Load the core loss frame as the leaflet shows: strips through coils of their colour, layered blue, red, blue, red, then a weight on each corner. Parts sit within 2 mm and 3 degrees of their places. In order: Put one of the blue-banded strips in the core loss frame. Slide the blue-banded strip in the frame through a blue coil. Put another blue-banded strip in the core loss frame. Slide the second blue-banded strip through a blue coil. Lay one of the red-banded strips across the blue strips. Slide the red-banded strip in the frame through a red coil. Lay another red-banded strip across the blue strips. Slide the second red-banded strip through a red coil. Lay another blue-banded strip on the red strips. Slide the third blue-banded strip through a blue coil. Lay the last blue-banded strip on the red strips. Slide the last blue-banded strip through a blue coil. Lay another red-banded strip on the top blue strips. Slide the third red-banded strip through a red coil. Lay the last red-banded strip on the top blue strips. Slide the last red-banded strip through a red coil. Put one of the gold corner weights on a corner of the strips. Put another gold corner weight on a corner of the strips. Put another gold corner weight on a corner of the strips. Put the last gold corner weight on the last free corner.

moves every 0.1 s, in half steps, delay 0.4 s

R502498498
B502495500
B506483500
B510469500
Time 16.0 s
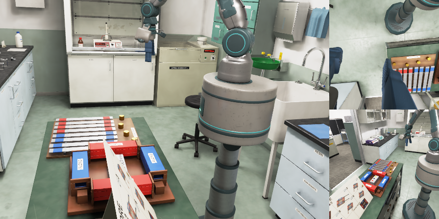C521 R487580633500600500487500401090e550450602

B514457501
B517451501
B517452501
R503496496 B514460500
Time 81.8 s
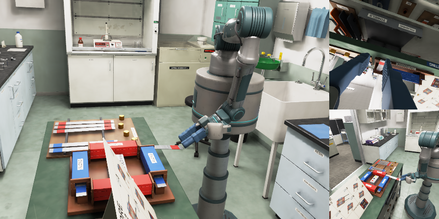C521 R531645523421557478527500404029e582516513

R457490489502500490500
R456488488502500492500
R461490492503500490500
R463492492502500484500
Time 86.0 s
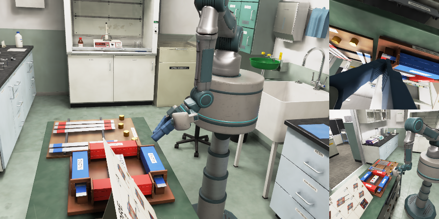C521 R500635514428567481526500403000e547497528

R470510490
R485520496501500498500
R496522499
R500516500
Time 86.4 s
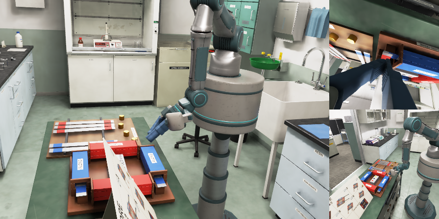C521 R493635513430569481526500403000e542496531

R501510502
R503506503
hold
R505504504
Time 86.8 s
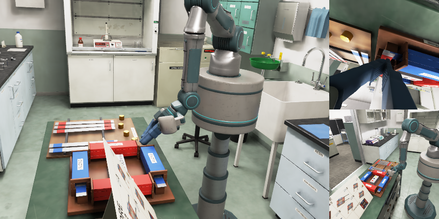C521 R488639511432571482526500404000e538499531

R507504504
R509504505
hold
hold
R507494506
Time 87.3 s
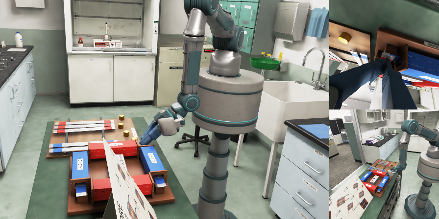C521 R488640511431570481526500404000e538500530

R511486507
R521478508499500502500
R534478512498500506500
R540480513498500506500
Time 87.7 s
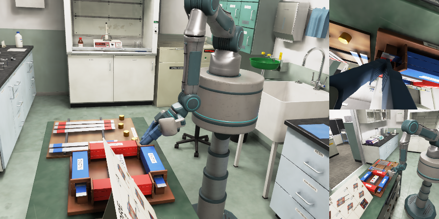C521 R489640511431570481526500403000e538500530

R538482513498500506500
R528486510
R519490507499500504500
R509494505
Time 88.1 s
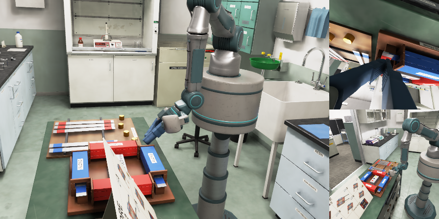C521 R493637512430569481526500404000e542498530

hold
hold
hold
R486496515500500500534
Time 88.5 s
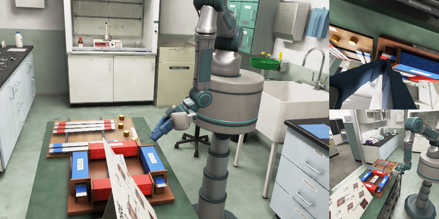C521 R499634514428567480527500404000e546496528

R467496530
R445496549
R431496561500502500500
R423498565
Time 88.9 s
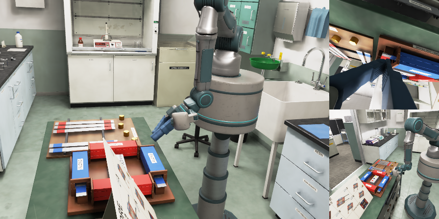C521 R499634514428566480527500404000e547497528

R422502565
R424508566
R424510566
R424510566
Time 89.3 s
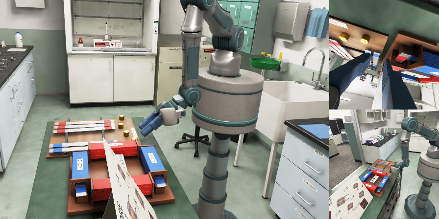C521 R488634523428567481526500403034e534496535

R424510564500502500500
R424512564
R424512566
R424512567
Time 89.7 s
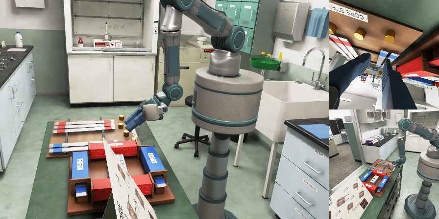C521 R469637539428567481526500403034e517498548

R424510567
R425510565
R425512565
R424512567500502500500
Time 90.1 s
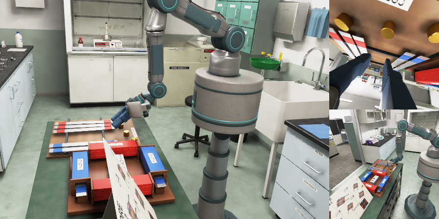C521 R452640553428567481525500403034e503501564

R425510565
R433508557
R446506548
R465504532
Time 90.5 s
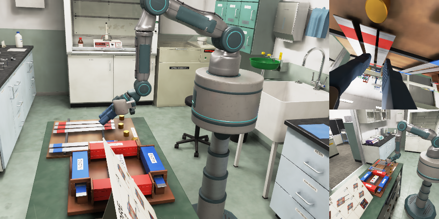C521 R435643567428567481525500403034e494505580

R482500520
R494498509
hold
hold
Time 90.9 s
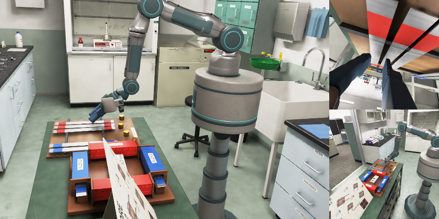C521 R421645578428567482525500403034e490509592

hold
hold
hold
R504496501
hold
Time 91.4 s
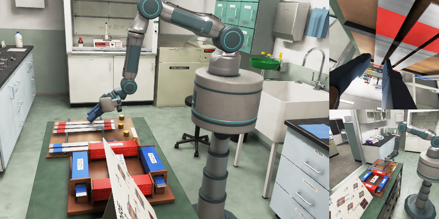C521 R419646579428567482524500403034e489510595

R502496501
R502496501
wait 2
R501500502500496500500
R501504502500492500500
R503508503498494499500
R502508501
R502508501500498500500
R501504504
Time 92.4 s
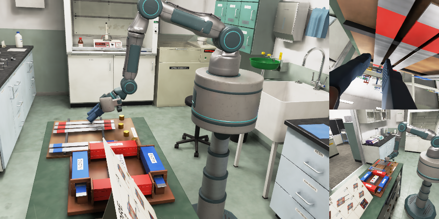C521 R419646579428567481526500403034e489510595

R501500511
R500502513
R502506509
R501508504
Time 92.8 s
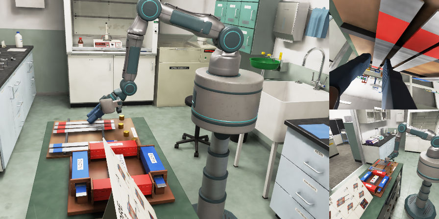C521 R419648579429567479529500404034e488512596

R501508502
R501508502
hold
hold
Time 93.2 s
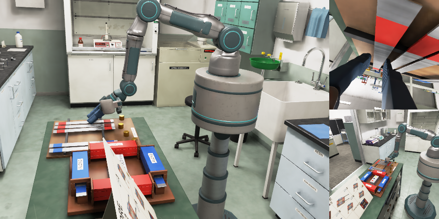C521 R419649581429567479529500404034e487513597

hold
R504498501500500500466
hold
hold
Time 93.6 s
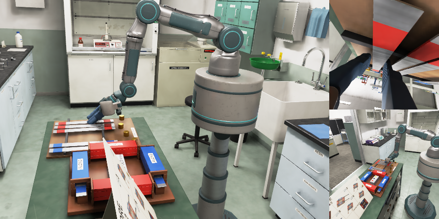C521 R419651581429567479529500404034e487515598

hold
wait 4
R501492502
R501484502
R502470501
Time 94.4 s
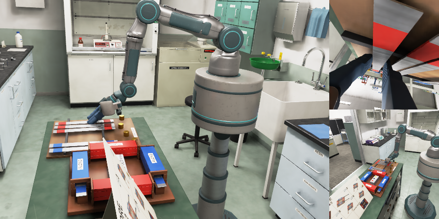C521 R419651581429567479529500404029e487515598

R502458501
R502454501
R501464502
R501478502
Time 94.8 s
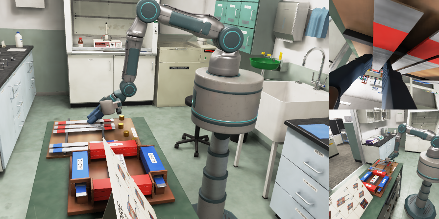C521 R419651581429567479529500404029e487514598

hold
hold
hold
R519492485
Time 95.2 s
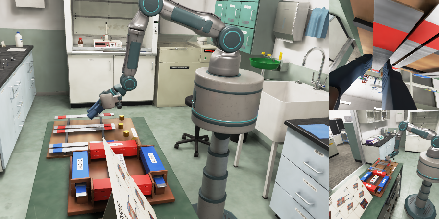C521 R419642581429567479529500404029e489507598

R539488468
R561484447
R573482434
R577482429
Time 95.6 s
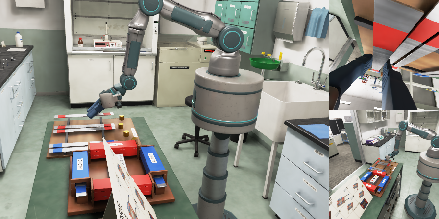C521 R419642581429567479529500404029e490506598

R577484429
R578482429
R579480430
R580482428499500502500
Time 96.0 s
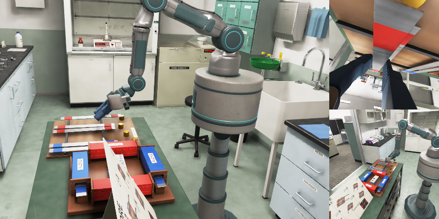C521 R432639569429567479528500404029e493502588

R580482428
R577482429
R578482429
R578482430
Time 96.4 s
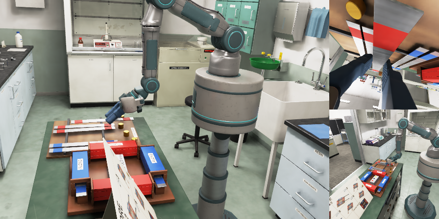C521 R448636553429567479528500404029e501498572

R579482430500500500500
R580482428
R580484428
R578488429
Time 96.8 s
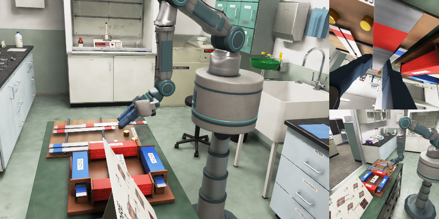C521 R465633537429567479528500404029e513495555

R578494429
R578496427
R580496428
R580496428498500499500
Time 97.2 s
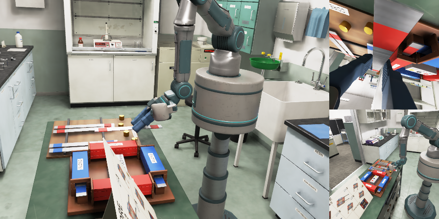C521 R482630522429567480528500404029e530492541

R580498428
R578500429
R579500428
R579500428500500500500
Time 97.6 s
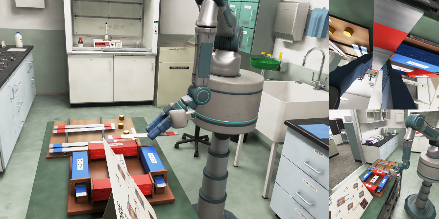C521 R498630506429567480527500404029e547492530

R579502428
R580504428
R578504428
R578504428
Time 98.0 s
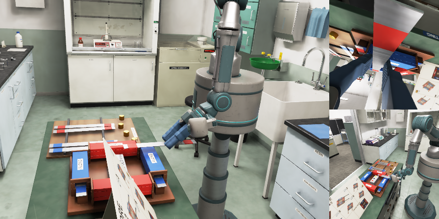C521 R515630490429567480527500404029e564494524

R578504428
R573506433
R564512443
R545526459
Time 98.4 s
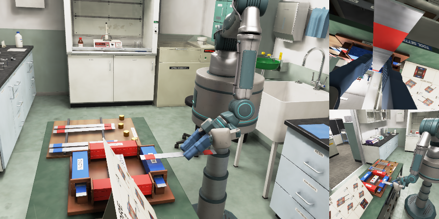C521 R531632474429567480526500404029e578498519

R524538474
R498534485
R480522490
R473510494
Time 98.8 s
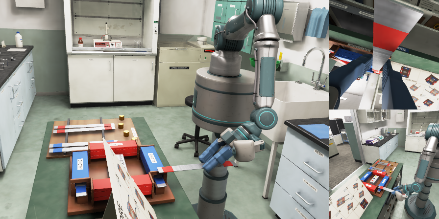C521 R546635460429567480526500404029e589505516

R478502498
R487496501499500502500
hold
hold
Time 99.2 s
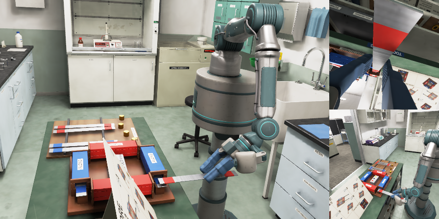C521 R545642456429567480527500404029e590513514

hold
hold
hold
R499498504
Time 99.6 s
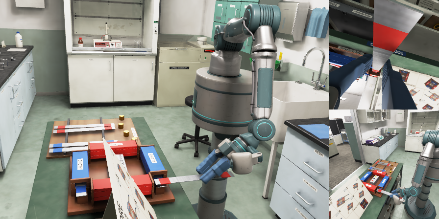C521 R543642456428567480527500404029e588514513

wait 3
R496498501
R490500499
R486500498
R488498499
hold
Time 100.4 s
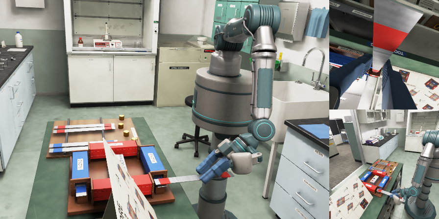C521 R543642456428567480527500404029e588514513

hold
hold
R499494502
R496494501498500499500
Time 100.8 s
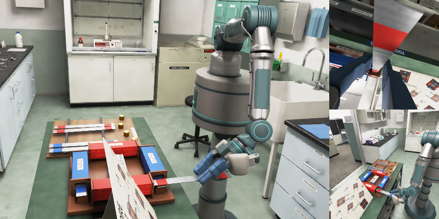C521 R540643456428567480527500404029e586515513

R494494500
R494496500
R494496501
R494496501
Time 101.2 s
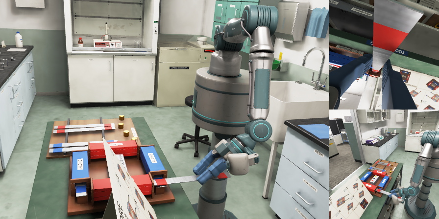C521 R540643455428567480527500404029e586515513

R496496501
hold
hold
R482498496500500502500
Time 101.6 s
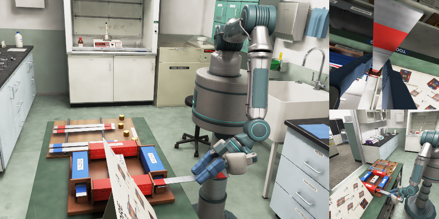C521 R538642455429567479527499404029e585515513

R463498491
R449498488
R445498489500500502500
R448498487499500504500
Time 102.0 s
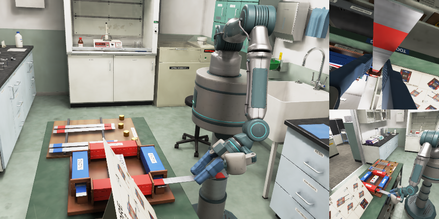C521 R538642455429567479527499404029e585515513

R453500490499500506500
R463500493496500507500
R472502495496500509500
R486502497498500508500
